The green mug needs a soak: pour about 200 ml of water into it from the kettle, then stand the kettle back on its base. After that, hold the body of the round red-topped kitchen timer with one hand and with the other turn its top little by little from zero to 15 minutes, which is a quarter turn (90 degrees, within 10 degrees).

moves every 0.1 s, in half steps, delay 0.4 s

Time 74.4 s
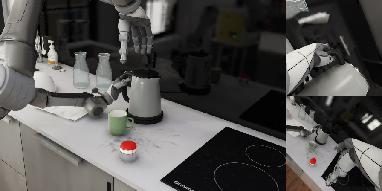C523 R492562462500600500542500591104t509490633i525612635m507613635r489613631e421505490 L493628590592462486496526403000t524421623i525412611m505411620r486416614e377625534

L490492500t507473474i499503501
L487494508498500503500t507473473e484534491
L488492499496504509500t507473471i499504501e464570484
L489494485493510513500t507473471i500504501
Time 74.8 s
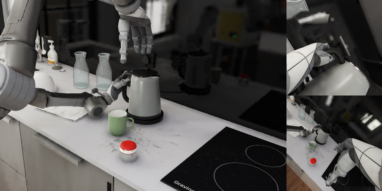C523 R492562462500600500542500591104t509490633i525612635m507613635r489613631e421505490 L493629591592462486496526404000t525419621i526409612m505409620r486415615e377625534

L491496479491512513500t507473470i500504501
L489496487490510515500
L490496490491510516500t507474470i499505502
L489496492493510517500t507475469i499505502
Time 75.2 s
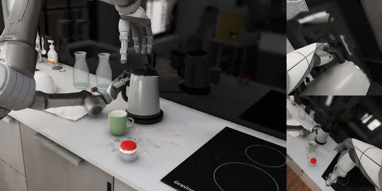C523 R492562462500600500542500591104t509490633i525612635m507613635r489613631e421505490 L492629591593467485493525403000t525416619i526406612m505409620r486415615e371636532

L489498495493510517500
L489498495492510519500t507477469i499505501
L489498495492512519500
L488500496493512517500t506479470i499506502
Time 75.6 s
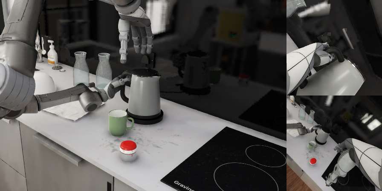C523 R492562462500600500542500591104t509490633i525612635m507613635r489613631e421505490 L491630588595476479483519403000t526413617i526404612m505409620r486415615e362641537

L490502497494510518500t506481471i499506503
L488502499494510518500t506482472
L488502499494510518500t505482473i499506503
L490500497496510516500t505483474i500505503
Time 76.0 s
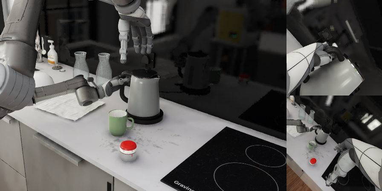C523 R492562462500600500542500591104t509490633i525612635m507613635r489613631e421505490 L491630587595485473475512404000t527410614i526401610m505409620r486415615e356638544

L490500500498508513500t505486477i500506502
Lt504488480
Lt503491484i500507502
Lt503492487
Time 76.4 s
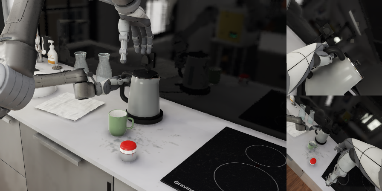C523 R492562462500600500542500591104t509490633i525612635m507613635r489613631e422505490 L489632585594495466466503406000t528408610i525398611m505409620r486415615e350623557

Lt502493490
Lt502494492
Lt501496494
Lt501497495
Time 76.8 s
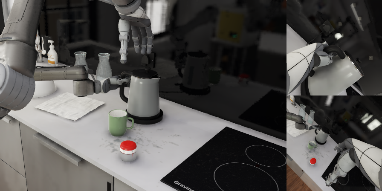C523 R492562462500600500542500591104t509490633i525612635m507613635r489613631e422505490 L489632585593499463463500407000t528405605i526396612m505409620r486415615e350619559

Lt501496495
Lt498508506i500504502
Lt495523517i500497510m500497504r500499502
Lt489552528i499490519m500492509r500494507
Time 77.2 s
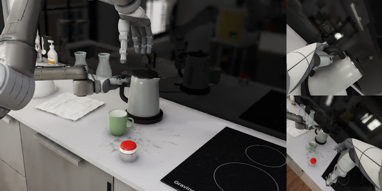C523 R492562462500600500542500591104t509490633i525612635m507613635r489613631e422505490 L489632585593499463463500407000t528407606i526397614m505409620r486415615e350619559

L497496498500500500500t484582524i499488516m501485512r501482514
Lt487572511i500493508m501486510r502477513
Lt491556500i500500502r503480508
Lt496526495i500501501m501495502
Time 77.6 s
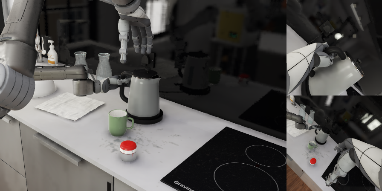C523 R492562462500600500542500591104t509490633i525612635m507613635r489613631e422505490 L489632585593499464464501407004t525422618i526396621m505407623r486414616e349619559

L498498499t498513496m500496501
hold
Lt500502499i500501500
Lm500499500e507486505
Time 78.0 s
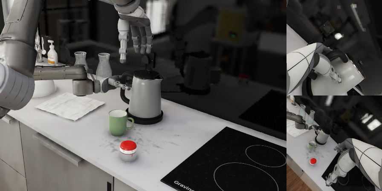C523 R492562462500600500542500591104t509490633i525612635m507613635r489613631e422505490 L489632585593500464464500407098t510503635i525386634m506391634r488388631e349619559

hold
Le507474507
Le510468507
Lt500499501i500501501e511460508
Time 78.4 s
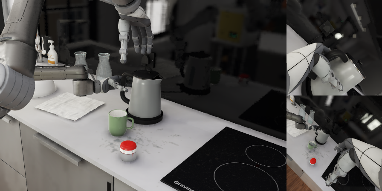C523 R492562462500600500542500591104t509490633i525612635m507613635r489613631e422505490 L489632585593500464464500407104t509511632i525387634m506388635r489387631e350618560

Le515458506
R497500498 L493496500e513454507
R498506499503502502500 L480494503e500462510
R503516500505504506500 L461496509e476480517
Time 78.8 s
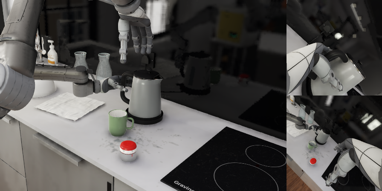C523 R492562462500600500542500591104t509490633i525612635m507613635r489613631e422505490 L489632585593500463463501407104t509511632i525387634m506387635r489387631e350613561

R506528502507504510500 L444498516
R509540504509506511500 L429498523
R512552504511508515500 L418498532
R515560503513510519500 L412494533500506500500
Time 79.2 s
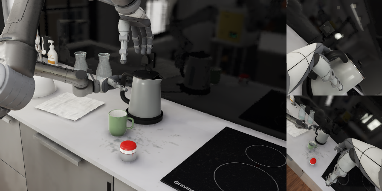C523 R492563462499600501542500591104t509490633i525612635m507613635r489613631e423505490 L486632586593500464464501407104t509510633i525388635m506387635r489387631e349603564

R516564504515510520500 L419482511502518501500
R518566503518510520500 L428470483502530501500
R516568502518510520500 L441462458502538501500
R518568503516510519500 L453460449502540504500
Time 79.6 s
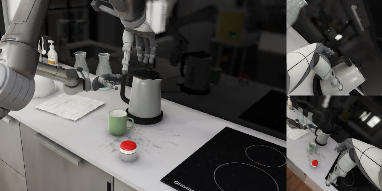C523 R494571463491599507546498589104t509490633i525612635m507613635r489613631e430506489 L474632591593500464464500407104t509510633i525388635m506387635r489387631e339603569

R516568504515510520500 L461462445505540506500
R517568504515510520500 L469464441504538508500
R517568504515512520500e575526475 L485468428505538511500
R518568503516512519500 L502468415506538512500
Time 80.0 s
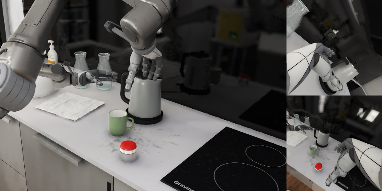C523 R498587465475595521553496585104t509490633i525612635m507613635r489613631e449510485 L459627587584502445445500416104t509510633i525388635m506387635r489387631e318612570

R518566503516510519500 L519474405508538516500
R518568503515510520500 L529478401509534521500
R518568506515512520500 L537480401511532523500
R516568504515512520500 L536480398511532523500
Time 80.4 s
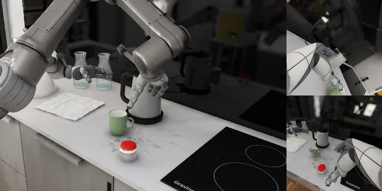C523 R500599467464588531559496581104t509490633i525612635m507613635r489613631e461514482 L453622576569508428428498431104t509510633i525388635m506387635r489387631e316620568

R515568503516510519500 L537482394513530524500
R514568505516510519500 L538484392517526524500e576428498
R510572507516510519500 L537488394523516524500
R505576511513510517500 L535492397528504523500
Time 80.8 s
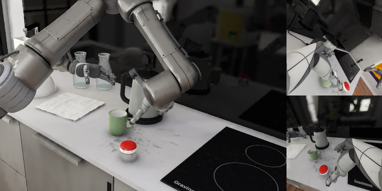C523 R505615469453576545566497575104t509490633i525612635m507613635r489613631e481525473 L459618553545523413413490452104t509510633i525388635m506387635r489387631e328610570

R497576515510508514500 L527498411530492519500
R488574521506506509500 L521504426531484515500
R480570525 L514510439531478512500
R475564524500502500500e513562529 L512510442530476509500
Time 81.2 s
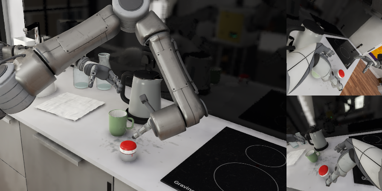C523 R508630471446563556571498570104t509490633i525612635m507613635r489613631e493537465 L466616532526540412409479464104t509510633i525388635m506387635r489387631e342592569

R476554523e500578562 L514510446529476508500
R480544518e490582576 L516510447530476507500
R483532513e487566562 L517510448530474507500
R488522506e492544536 L517510446531474508500
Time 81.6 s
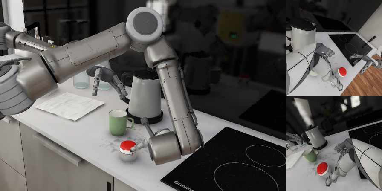C523 R505645475445557561574500568104t509490633i525612635m507613635r489613631e499550466 L471619518530561427417479449104t509510633i525388635m506387635r489387631e350576566

Re496522516 L516512443530476509500
L518522441529476508500e584470435
L524548446524480507500e585492430
L529574452521484505500e579524431
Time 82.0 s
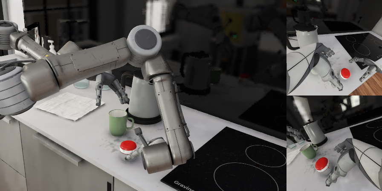C523 R502654479445558560574500567104t509490633i525612635m507613635r489613631e497563478 L475622509537577447429487431104t509510633i525388635m506387635r489387631e362575559

L529588467512492504500e557546448
L524586477
L515564486
R496496499 L507540490
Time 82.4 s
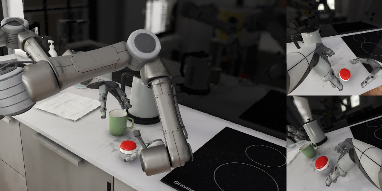C523 R502654479445557561574500567104t509490633i525612635m507613635r489613631e497564478 L480630498539587469441498419104t509510633i525388635m506387635r489387631e378573546

L502518494
hold
hold
L497498500
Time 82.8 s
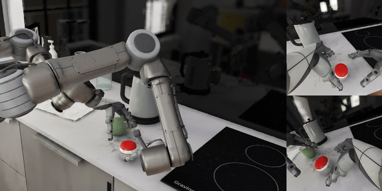C523 R502655479445558560574500567104t509490633i525612635m507613635r489613631e496564479 L486645494538588473443500418104t509510633i525388635m506387635r489387631e383582541

hold
hold
R496496499 L497498500
R496494499 L496498502
